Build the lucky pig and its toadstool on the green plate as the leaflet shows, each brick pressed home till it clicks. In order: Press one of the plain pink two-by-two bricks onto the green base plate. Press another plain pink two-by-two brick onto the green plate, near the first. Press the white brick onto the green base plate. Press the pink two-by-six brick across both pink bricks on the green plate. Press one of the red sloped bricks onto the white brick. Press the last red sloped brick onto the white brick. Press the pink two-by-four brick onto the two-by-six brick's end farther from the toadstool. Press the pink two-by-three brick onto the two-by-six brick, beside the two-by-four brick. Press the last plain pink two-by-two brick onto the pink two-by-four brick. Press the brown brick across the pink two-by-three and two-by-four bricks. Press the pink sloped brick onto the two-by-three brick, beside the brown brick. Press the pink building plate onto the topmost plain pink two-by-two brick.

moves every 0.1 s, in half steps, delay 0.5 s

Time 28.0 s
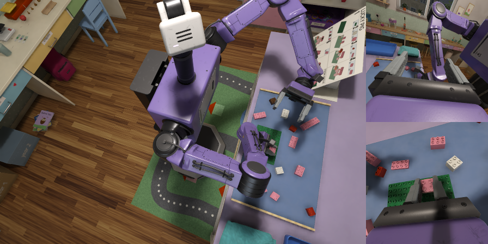C567 R584759308570567474464501407030e533663265 L579689328446507416416490553094e571636430

R498522500
R498520500500500506500
hold
hold
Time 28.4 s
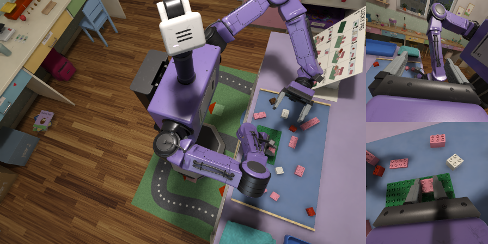C567 R584761308570567474464500407030e533664265 L579689328446507416416490553094e571636430

hold
R500510498500500504500
R500502498500500502510
hold
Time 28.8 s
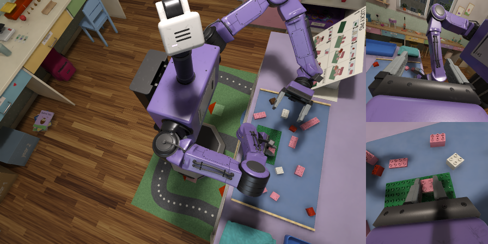C567 R584761308570566473464500407030e533665265 L579689328446507416416490553094e571636430

hold
hold
R498496502
R500478502
R500454498
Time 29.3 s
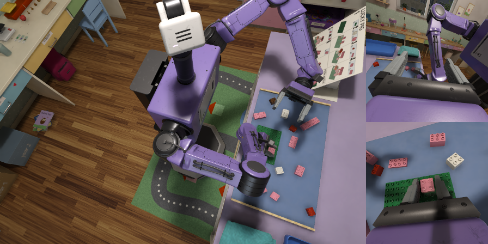C567 R584761308570566473464500407040e533665265 L579689328446507416416490553094e571636430

R492430490500504500500
R481420474500508500503
R461440445500518500500
R442470417500530500500
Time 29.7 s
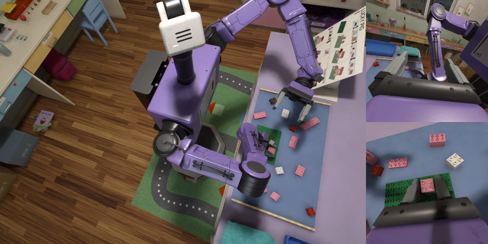C567 R584761308569567473464500407040e533665265 L579689328446507416416490553094e571636430

R428494398500536500500
R422502392500538500505e465476457
R422506390498538500500
R422510392498540500500
